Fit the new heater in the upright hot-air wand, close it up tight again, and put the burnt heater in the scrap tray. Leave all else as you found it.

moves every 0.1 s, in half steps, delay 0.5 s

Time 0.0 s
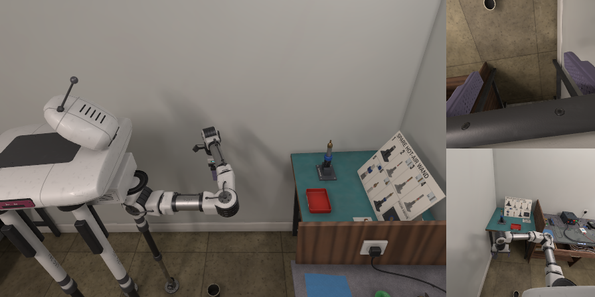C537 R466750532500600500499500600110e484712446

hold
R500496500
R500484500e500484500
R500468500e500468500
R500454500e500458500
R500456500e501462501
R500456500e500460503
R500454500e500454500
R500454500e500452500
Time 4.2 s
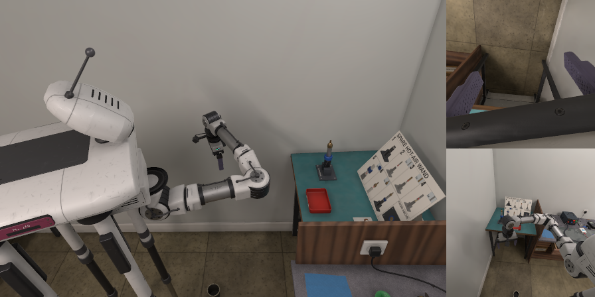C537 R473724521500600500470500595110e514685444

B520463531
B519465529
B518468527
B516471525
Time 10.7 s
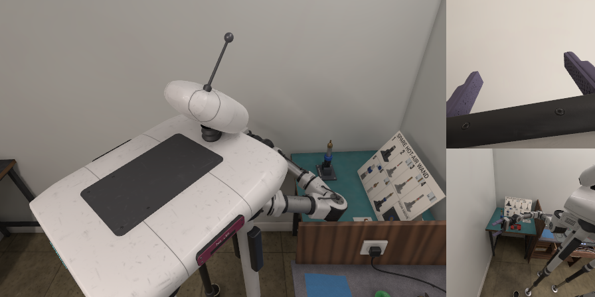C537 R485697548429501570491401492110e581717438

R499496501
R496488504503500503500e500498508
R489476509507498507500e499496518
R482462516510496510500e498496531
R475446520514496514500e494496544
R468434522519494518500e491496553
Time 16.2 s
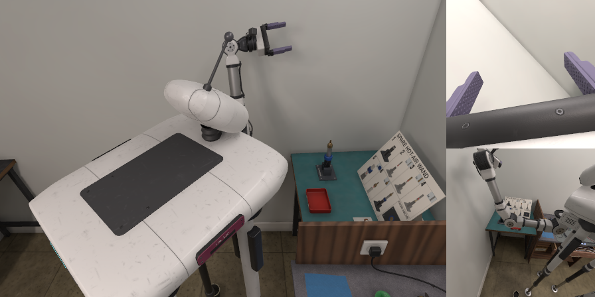C537 R561597555600497504505550414110e501683518

R527532504495498514500e501490499
R514520503497500509500e501494499
hold
hold
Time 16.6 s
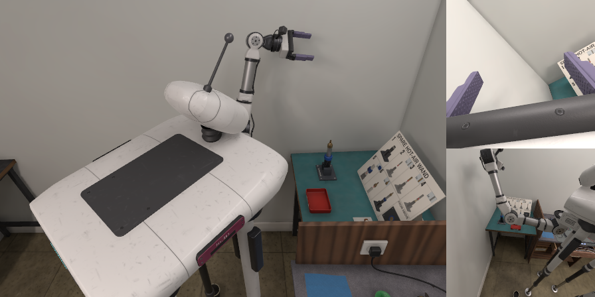C537 R583611554597523500491540409110e502677518

hold
hold
hold
R506506500499500501500
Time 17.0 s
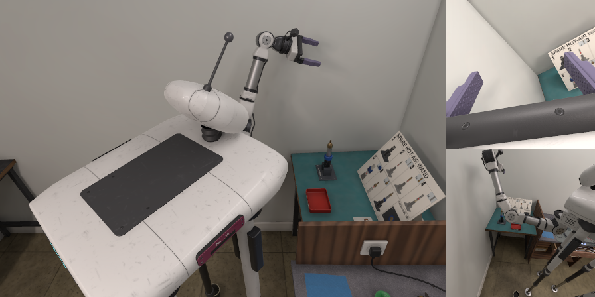C537 R589618555594534500487534407110e503674518

R520520497496500507500
R538542495490500516500
R556564493485498522500e521494498
R569586489482496527500e524496498
R576608487481496534500e530498495
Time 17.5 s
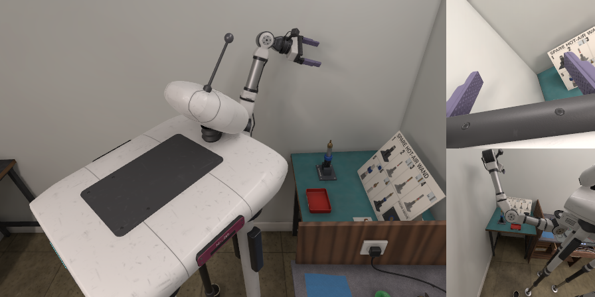C537 R589618555594535500487534407110e503674517

R579628484477494542500e535496492
R575642483477490547500e542494491
R563654483477486550500e545496491
R551658485481482551500e544498489
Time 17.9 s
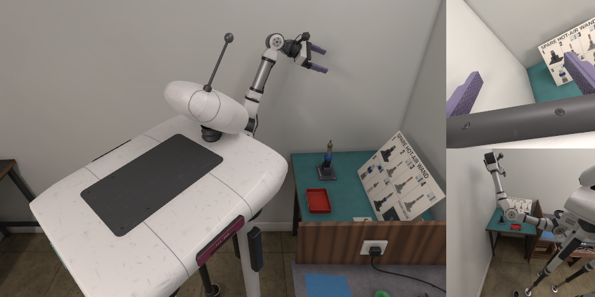C537 R600631554588548497484522404110e507673517

R535658489484478554500e546496486
R518652493488474553500e545498488
R503640497491472550500e542500488
R490626502495472548500e536498485
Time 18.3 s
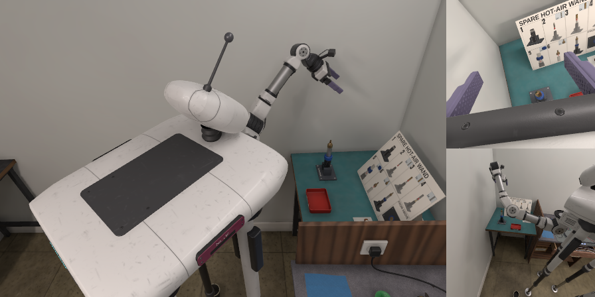C537 R615657551571570492485503401110e513673516

R482608507500474544500e536496485
R476592510502476538500e529500487
R475574512503476531500e524500490
R476554510505480527500e521500490
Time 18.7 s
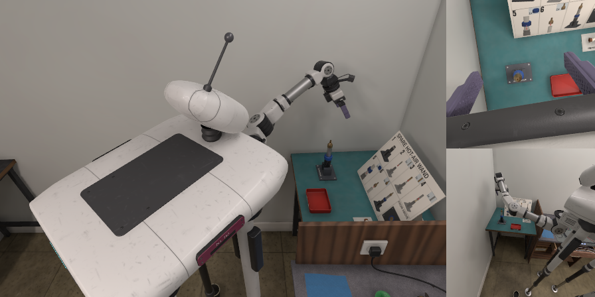C537 R621694549537592492507489401110e525673513

R479538510505486521500e515500490
R486524506505490513500e511500497
R492512506e500498500
Re499498501
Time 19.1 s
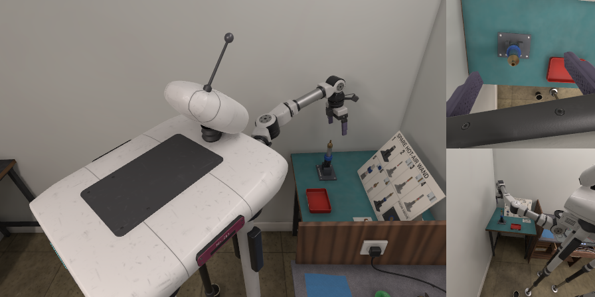C537 R617713550513599496526493404110e531672511

hold
hold
hold
R500524500499500501460
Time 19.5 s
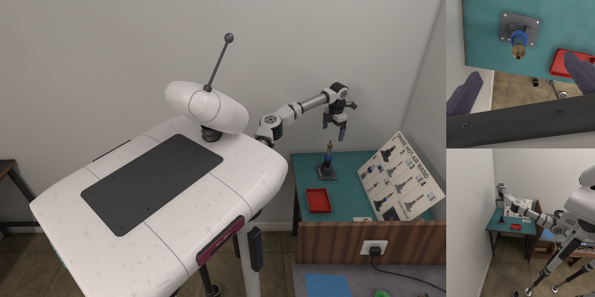C537 R613720552500600500536500407110e534672509

R500548500499500501460
R501566501500500500460
R501570501
R501564501500500500460
R501550501500502500473
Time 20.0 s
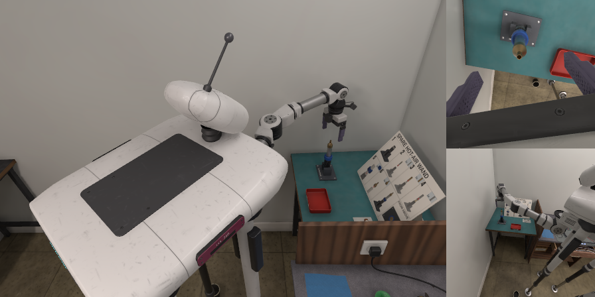C537 R613720552500600500536500407110e534672509

R500528500
R500510500500500500500
hold
R500498500
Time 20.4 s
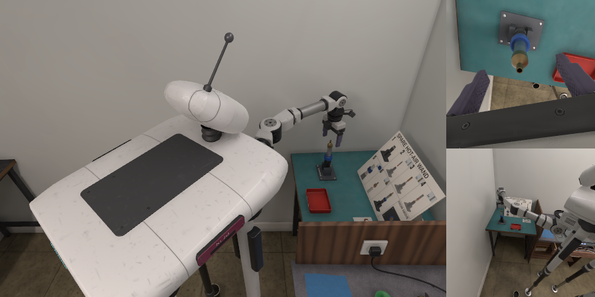C537 R613734552500600500536500407076e534680510

hold
hold
hold
R500500500500500500460
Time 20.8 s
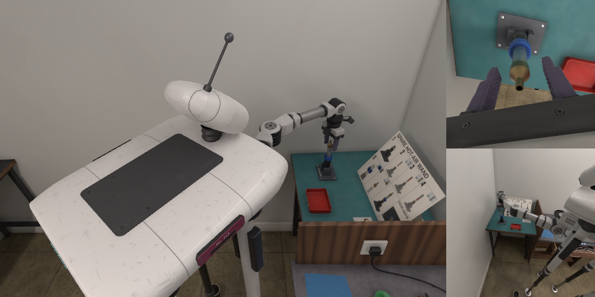C537 R613739552500600500536500407056e534682510

R500500500500500500460
R500500500500500500460
hold
R500500500500500500460
R500500500500500500462
hold
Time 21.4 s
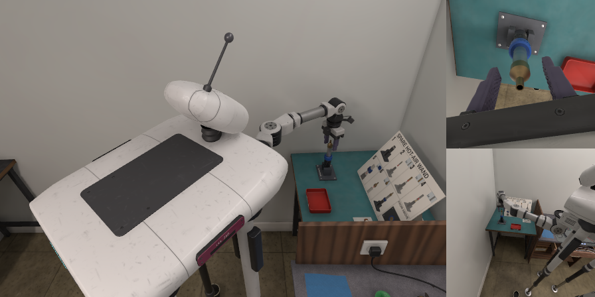C537 R613739552500600500536500407056e533682510

hold
R501498499
R501482499
R497462500
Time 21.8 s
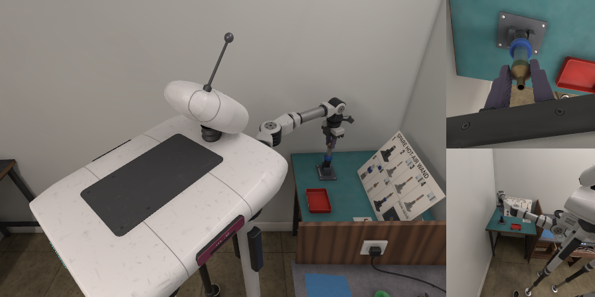C537 R613739553500600500536500407025e533682510

R486450509500494500500
R472456520500490500500
R458488532500484500500
R446516539500480500500
R433536547500476500500
R427546550500472500500
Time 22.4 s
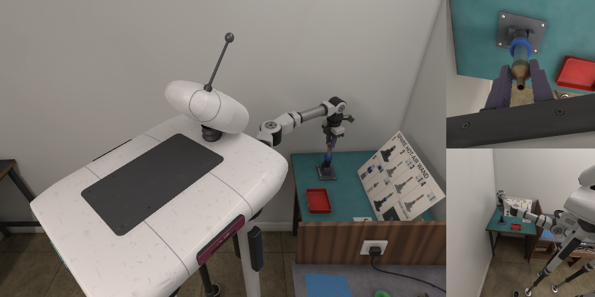C537 R613737553499600500536500407025e533680510

R436562547500474500500
R451578536500478500500
R469592523500482500500
R483600512500486500500
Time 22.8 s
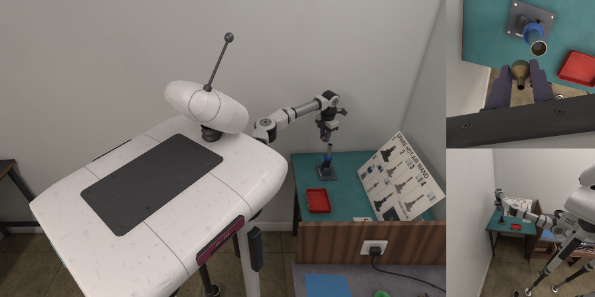C537 R603734560500600500548500412025e524679514

R494604503500488500500
R500604500501490501500
R501604499503492500500
R500598500501492499500
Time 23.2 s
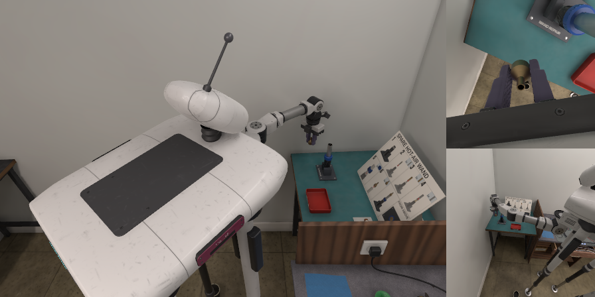C537 R592745568500600500562500421025e518684516

R500578500
R500554500500496500500
R500526500
hold
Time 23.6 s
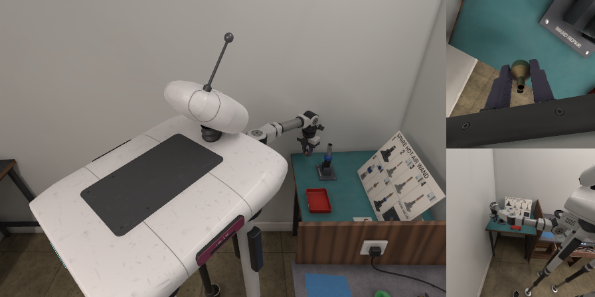C537 R590770569499600499569500428025e520698515

R500502500
hold
R500502500500500500531
hold
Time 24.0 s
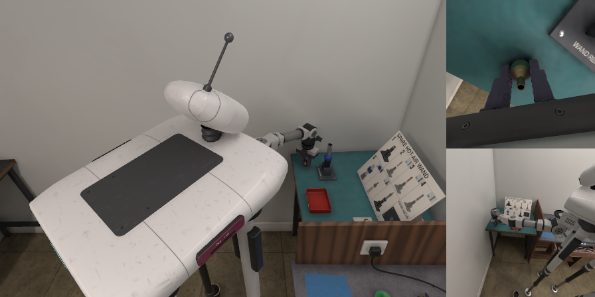C537 R589784569500600500572500431025e523704513

hold
hold
hold
hold
R500494500500504500500
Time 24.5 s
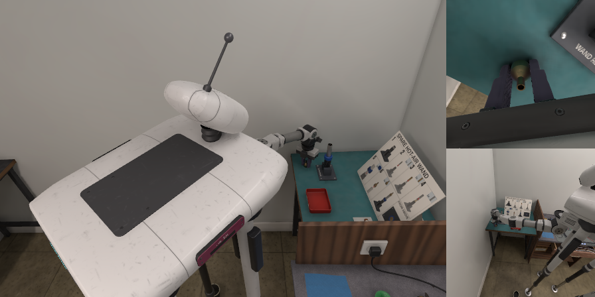C537 R590785569500600500572500431025e523704512

R500468500500522500500
R499438501500544500500
R500408500500562500500
R501392499500574500500
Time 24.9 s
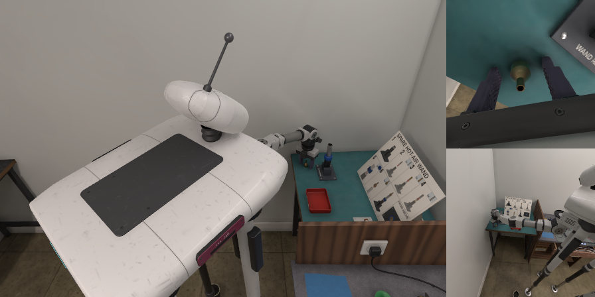C537 R590785569500600500572500431056e523705512

R500386500500582500500
R500386500499584501500
R504388498499586501500
R510392493499590501500
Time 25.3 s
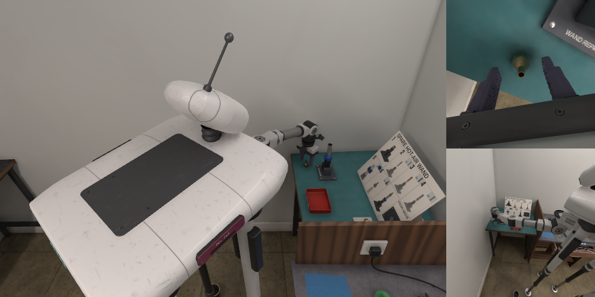C537 R589774569500600500550500413056e519698515

R521406484500596500500
R535422475500602500500
R549448466499606501500
R559468459499606501500
